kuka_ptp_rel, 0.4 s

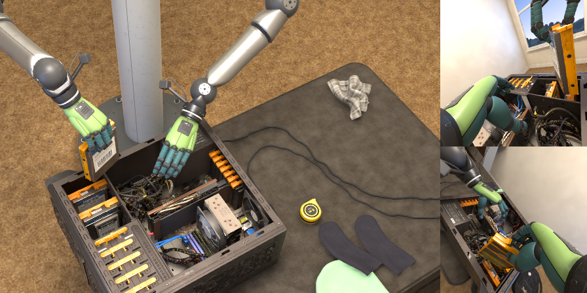R joints 36 27 -45 92 54 -64 -15, 553 -71 844, 0 1 -100, 57 82 1, 16, tips 16 34 122, 22 65 125, 3 65 125, -12 64 122, -28 61 109. L joints 27 36 -65 86 -24 -18 92, 555 90 736, 31 -40 -86, -89 19 -41, 80, tips 15 0 125, 21 -95 126, 4 -94 125, -12 -94 122, -28 -98 106. Camera 1533 134 2211, -57 6 -82, 3 100 5

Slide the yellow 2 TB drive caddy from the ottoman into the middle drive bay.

R: PTP_REL {A1 -0.67, A2 -0.87, A3 1.44, A4 -3.07, A5 -5.56, A6 2.36, A7 6.47}
R: GRIP(1.0)
L: PTP_REL {A1 14.29, A2 0.86, A3 -17.25, A4 0.33, A5 12.90, A6 -5.50, A7 -12.86}
L: GRIP(61.0)
L: SET_thumb({thumb_x 0.6, thumb_y -15.9, thumb_z 0.2})
L: SET_index({index_x 0.0, index_y 8.9, index_z 0.6})
L: SET_middle({middle_x 0.1, middle_y 5.0, middle_z 0.2})
L: SET_ring({ring_x 0.1, ring_y 5.2, ring_z 0.0})
L: SET_little({little_x 0.6, little_y 5.7, little_z 2.4})
